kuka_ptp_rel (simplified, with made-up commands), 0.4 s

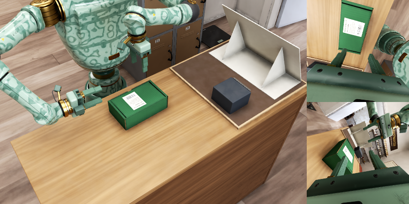R joints 104 66 -139 100 -139 -72 162, 413 -216 147, 6 100 -3, 17 2 98, 66. L joints 92 7 -73 99 136 -136 52, 412 -22 209, 5 0 -100, -100 -2 -5, 66. Torso joints 350. Base. Camera 1274 -557 1052, -56 40 -72, 57 82 0

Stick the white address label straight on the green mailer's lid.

END
